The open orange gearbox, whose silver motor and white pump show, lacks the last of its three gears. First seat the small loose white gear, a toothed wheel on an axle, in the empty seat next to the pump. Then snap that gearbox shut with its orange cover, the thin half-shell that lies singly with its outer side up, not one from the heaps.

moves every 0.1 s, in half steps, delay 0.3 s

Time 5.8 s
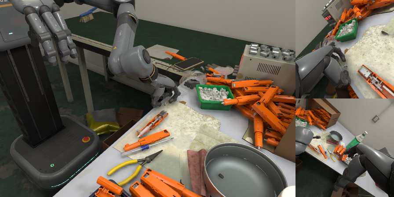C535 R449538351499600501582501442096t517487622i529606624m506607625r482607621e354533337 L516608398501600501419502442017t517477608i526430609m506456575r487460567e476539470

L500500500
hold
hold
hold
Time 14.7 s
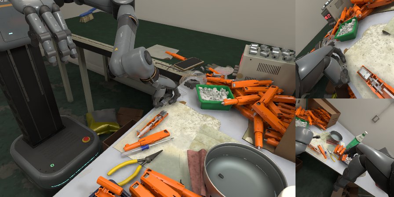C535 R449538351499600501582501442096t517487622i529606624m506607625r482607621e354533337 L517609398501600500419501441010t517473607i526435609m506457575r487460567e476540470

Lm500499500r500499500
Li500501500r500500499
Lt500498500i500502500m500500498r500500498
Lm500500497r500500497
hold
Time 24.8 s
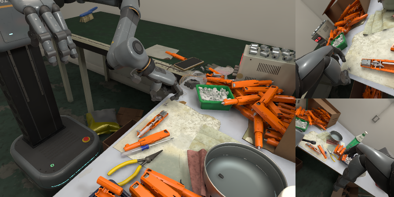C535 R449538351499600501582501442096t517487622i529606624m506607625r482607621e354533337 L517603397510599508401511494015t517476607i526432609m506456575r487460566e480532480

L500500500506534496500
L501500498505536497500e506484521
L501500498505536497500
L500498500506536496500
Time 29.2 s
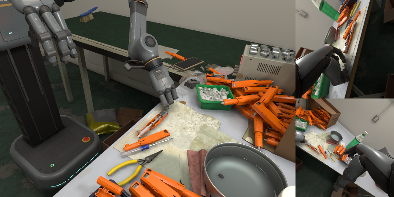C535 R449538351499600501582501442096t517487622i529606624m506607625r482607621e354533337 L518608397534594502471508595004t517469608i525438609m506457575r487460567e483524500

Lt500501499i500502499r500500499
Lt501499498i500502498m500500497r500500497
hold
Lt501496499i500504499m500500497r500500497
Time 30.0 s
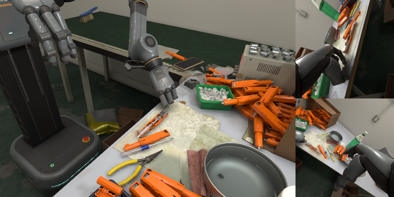C535 R449538351499600501582501442096t517487622i529606623m506607625r482607621e354533337 L518608397534594502471508595001t517467607i525443609m506456571r487459563e483524500

Lr500499500
L500496500
L500494500
L500492500
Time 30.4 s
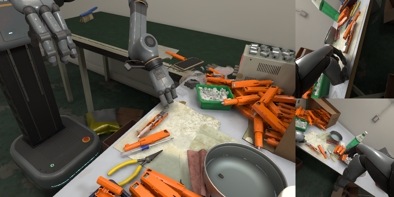C535 R449538351499600501582501442096t517487622i529606624m506607625r482607621e354533337 L518608397534594502471508595001t517467607i525443609m506456568r487459560e483524500

L500494500
hold
hold
L501484498
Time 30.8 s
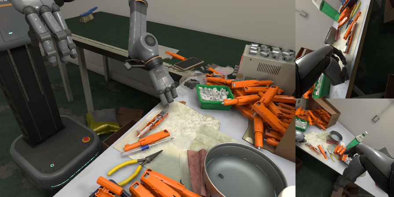C535 R449538351499600501582501442096t517487622i529606624m506607625r482607621e354533337 L518607397534594502471508595001t517467607i525443609m506456568r487458561e483524500

L499470497
L494470492501504503500e497466490
L492480485502510507500e496466480
L490488473504518512500
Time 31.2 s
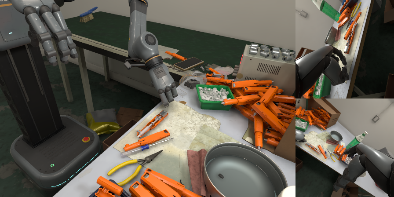C535 R450538351499600501582501442096t517487622i529606624m506607625r482607621e354533337 L518604397534594502471508595001t517467607i525443609m506456568r487458561e483521500

L488494466505522516500
L486496466503522516500
L489496471504520514500e482458441
L493496472504518512500e484474446
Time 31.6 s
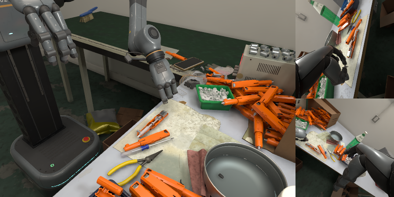C535 R449538351499600500582501442096t517487622i529606623m506607625r482607621e354533337 L516601393527596501481504598001t517467607i525443609m506456568r487458561e481513493

L490498467504520514500t502497499i500503498e494510462
L485502463505522516500i500504498r500500499e505550479
L481504462506526519500t501496499m500499499e506570475
L485502463506528519500
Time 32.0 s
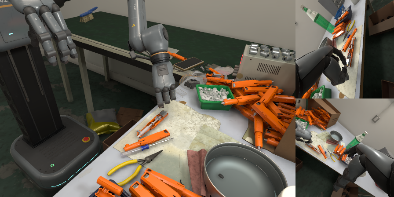C535 R449538351499600501582501442096t517487622i529606623m506607625r482607621e354533337 L514600386518598501495500600001t517467607i525443609m506456568r487458561e479509482

L484502465504528518500t500497499i500503498
L486504468504524518500
L488508473504518514500t501496499i500504498
L491510482502510507500r500500499
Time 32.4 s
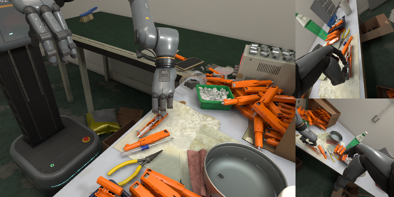C535 R450538351499600500582501442096t517487622i529606623m506607625r482607621e354533337 L510600377504600502515497599001t517467608i525443609m506456567r487458560e479524474

L496506492501504503500m500500499
Lt501497499
L502498501t501498499i500503498m500501500
Lm500501501r500500501
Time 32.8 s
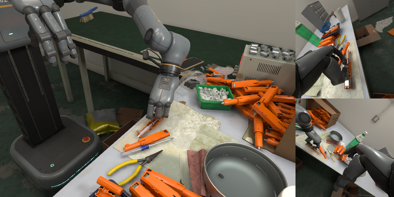C535 R449539350499600501582501442096t517487622i529606623m506607625r482607621e354533337 L507602372495600505527497596001t517467608i525443609m506455567r487458560e475531466

Lm500500502
L503504499499502502500t500497499r500500502
L503506499501506504500
L503510499502506507500
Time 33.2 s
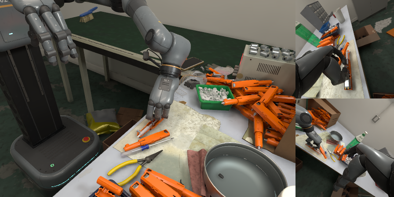C535 R449538351499600501582501442096t517487622i529606623m506607625r482607621e354533337 L507602372495600505527497596001t518467608i525443609m506456567r487458559e475531465

L502510501502506507500
hold
hold
hold
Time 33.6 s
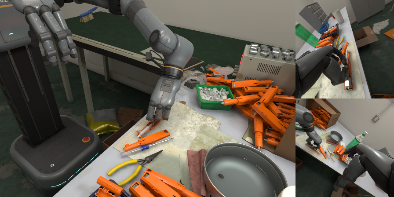C535 R449538351499600501582501442096t517487622i529606623m506607625r482607621e354533337 L508603372491599506531497595001t517467608i525443609m506456568r487458561e471534459

hold
hold
L501500498
L501502498
hold
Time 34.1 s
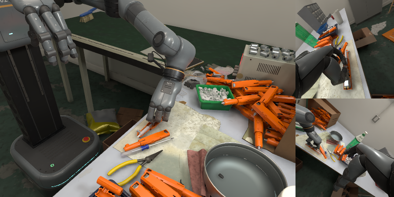C535 R449538351499600501582501442096t517487622i529606624m506607625r482607621e354533337 L507604372490599506532497595001t517467608i525443609m506456568r487458561e470534459

L500502500
L500502500
L500504500
L500504500
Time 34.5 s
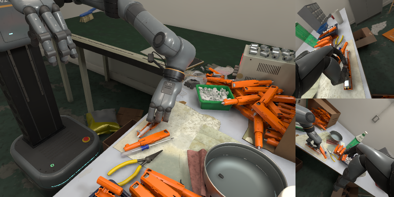C535 R449538351499600501582501442096t517487622i529606623m506607625r482607621e354533337 L508604372490599506532497595001t517467608i525443609m506456568r487458561e470535458

L500504500
hold
L500502500
L500500500
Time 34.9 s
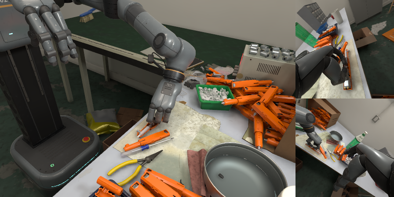C535 R449538351499600501582501442096t517487622i529606624m506607625r482607621e354533337 L508605371490599506532497595001t517467608i525443609m506456568r487458561e469535457

hold
hold
hold
hold
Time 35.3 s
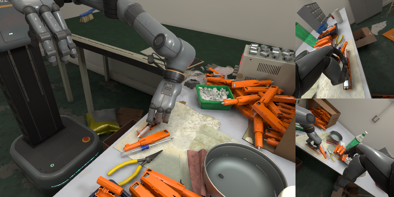C535 R449538351499600501582501442096t517487622i529606623m506607625r482607621e354533337 L507605371490599506532497595001t517467608i525443609m506456568r487458561e469535457

hold
Lt501499499i500502499
Lt499500500i500501500
L502498501t500501500i500499500
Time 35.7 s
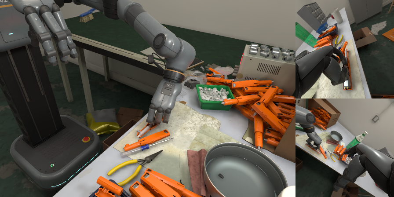C535 R449538351499600501582501442096t517487622i529606624m506607625r482607621e354533337 L508605371490599506532497595001t517467608i525443609m506456568r487458561e469535457

Lt500502500i500498500
Lt500503500i500497500
Li500495500m500500502r500501502
Lt500501500m500501504r500501504
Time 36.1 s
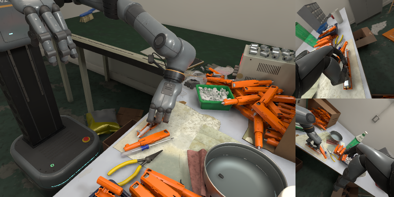C535 R449538351499600501582501442096t517487622i529606623m506607625r482607621e354533337 L508605372490599506532497595002t517468608i525442609m506456568r487458561e469535457

Lm500501505r500501504
Lm500500504r500500503
Lr500500502
hold
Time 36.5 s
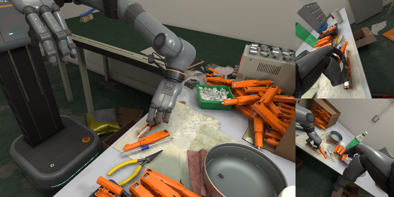C535 R449538351499600501582501442096t517487622i529606623m506607625r482607621e354533337 L508605372490599506532497595006t517470608i525438609m506457572r487460565e469535457

Lm500500501
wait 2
L499496502
L499492502
L500484500
L498478499
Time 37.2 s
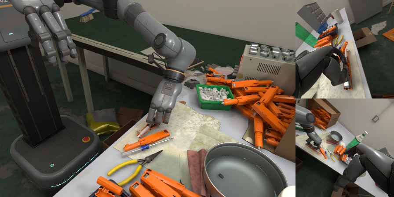C535 R449538351499600501582501442096t517487622i529606623m506607625r482607621e354533337 L508605372490599506532497595006t517470608i525437609m506456575r487460566e470535458

L497468501
L497462501500498500500
L493468502503486497500
L488478504506474496500
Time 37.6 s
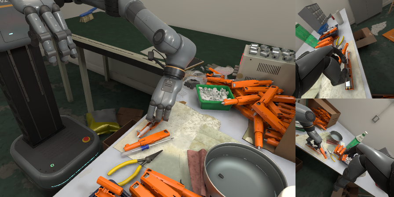C535 R449538351499600501582501442096t517487622i529606623m506607625r482607621e354533337 L508601372491599506532497595006t517470608i525437609m506456575r487460566e472532460

L483488507506470496500e521452545
L480494508506468496500
L480498508506466496500
L480498508506466494500
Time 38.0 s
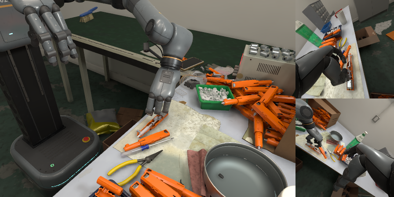C535 R449538351499600501582501442096t517487622i529606624m506607625r482607621e354533337 L506595372492599508522494597006t517470608i525437609m506456575r487460566e476527467

L478498507506466494500
L478498507506468496500
L479498506506468496500e479440487
L481498506508466496500
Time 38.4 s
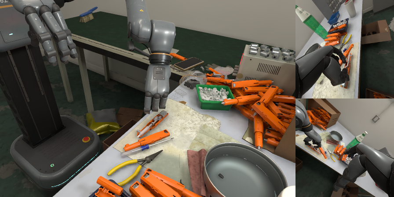C535 R449538351499600501582501442096t517487622i529606624m506607625r482607621e354533337 L501594375494599511493489599006t517470608i525437609m506456575r487460566e477512473

L479498506506466496500
L480498508506466494500
L480498508508466494500
L483498507506468496500
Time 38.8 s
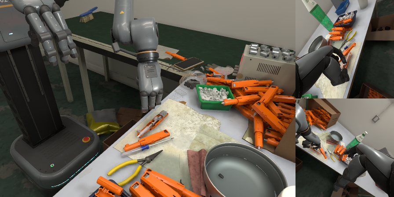C535 R449538351499600501582501442096t517487622i529606624m506607625r482607621e354533337 L497594376495599514468485594006t517470608i525437609m506456575r487460566e472500470

L488500504503480497500e488488492
L496500501
hold
hold
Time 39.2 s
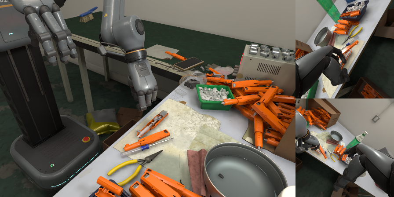C535 R449538351499600501582501442096t517487622i529606623m506607625r482607621e354533337 L493593378495598518447483583006t517470608i525437609m506456575r487460566e467494466

Lt501500500
Lt512494503i501492504m500500505r500500501
Lt534478500i503465510m500489531r500501516
Lt546461490i506440502m500446550r499474547
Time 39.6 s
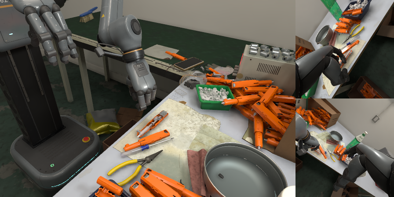C535 R449538351499600501582501442096t517487622i529606623m506607625r482607621e354533337 L493594378495598518446482582006t517470608i525437609m506456575r487460566e467494466

Lt537448474i507432482m500403528r494424546
Lt508446466m500403494r492403517
Lt493462474r493424488
Lt487480487i501494494
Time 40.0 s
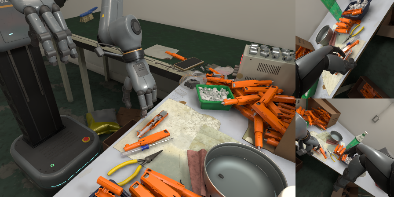C535 R449538351499600501582501442096t517487622i529606623m506607625r482607621e354533337 L493594378495598518446482582025t566435601i531379614m506407626r486436614e467494466

Lt494494496m500495494r499490491
Lt497498499m500498498r499495494
L497510497504494493500r500496495e498506489
L492520493507488485500e495514477
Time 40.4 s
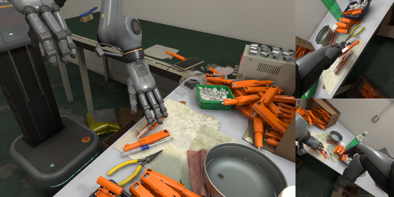C535 R449538351499600501582501442096t517487622i529606624m506607625r482607621e354533337 L493594378495598518446482582028t559398574i533358597m506348602r479360602e467494466

L489526490508486482500e487516468
L489526490510486482500e486520466
L491524490510484484500e490526467
L492522491510486484500e487524468
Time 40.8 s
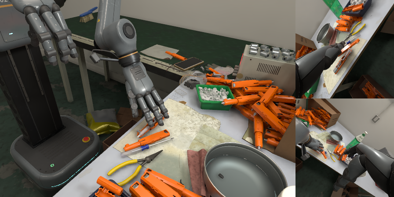C535 R449539351499600501582501442096t517487622i529606624m506607625r482607621e354533337 L492597377502597522438484577028t559397574i533358597m506347601r478356597e465496462

L495516496506492489500
hold
L500500500
hold
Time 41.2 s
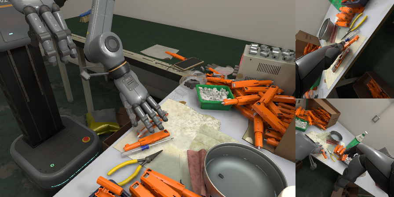C535 R449538351499600501582501442096t517487622i529606624m506607625r482607621e354533337 L491602375510595529430486570028t559397574i533358597m506347601r478356597e463501455

hold
L496504499499496502500
L495506496497492501500
L493506496497492501500
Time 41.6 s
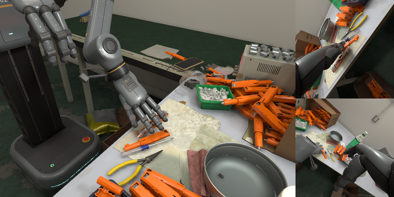C535 R449538351499600501582501442096t517487622i529606624m506607625r482607621e354533337 L491602375510595529430486570028t559397574i533358597m506347601r478356597e463501455

L493506496497490501500
L495508496498490499500
L494508498498492499500
L496508499
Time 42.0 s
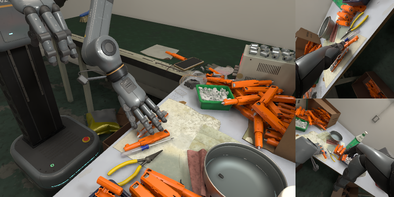C535 R449538351499600501582501442096t517487622i529606623m506607625r482607621e354533337 L489603375507596528425487565028t559397574i533358597m506347601r478356597e463502454

L498510499499498502500
L498510499
L498510499
hold
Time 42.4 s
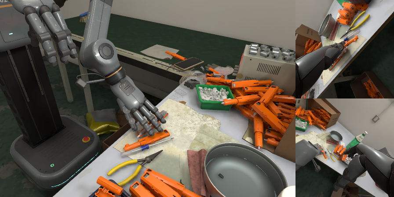C535 R449538351499600501582501442096t517487622i529606623m506607625r482607621e354533337 L488605374506596527423487562028t559397574i533358597m506347601r478356597e462504453

hold
L500500500
hold
hold
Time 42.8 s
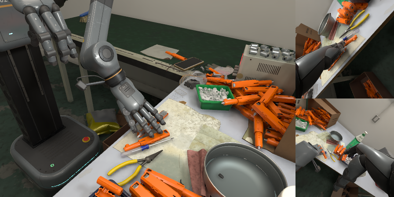C535 R449538351499600501582501442096t517487622i529606624m506607625r482607621e354533337 L488606374506596527423488562028t559397574i533357596m506347601r478356597e462504453

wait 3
L511500506
L527502513
L538502519500498500500
L539502522
L538504525502494501500
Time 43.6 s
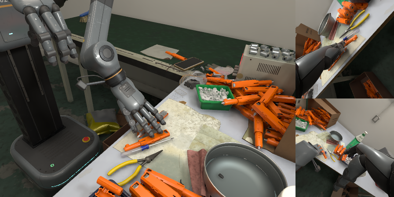C535 R449538351499600501582501442096t517487622i529606624m506607625r482607621e354533337 L490606375506596527423487562028t559397574i533357596m506347601r478356597e463505454

L535504529502486501500
L531502534502480501500
L525502538502476501500
L524502540502472501500m500501501
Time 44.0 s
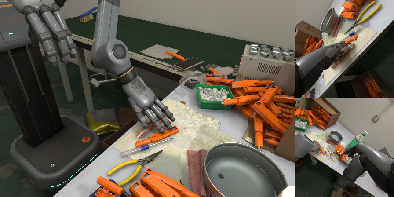C535 R449538351499600501582501442096t517487622i529606624m506607625r482607621e354533337 L498606380505596527420487559029t559397574i533357596m506346601r478356597e466505457

L523500539502472501500i500501502
L523500537502472501500
L523502537500472500500m500501501
L517502531500478500500
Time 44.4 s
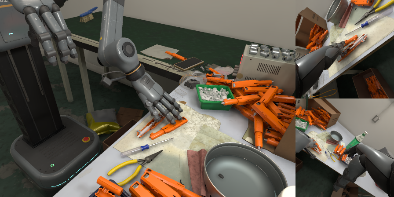C535 R449538351499600501582501442096t517487622i529606623m506607625r482607621e354533337 L504606388500596528411488543029t559397574i533357596m506347601r478356597e468504461

L509500516
hold
hold
L498502499
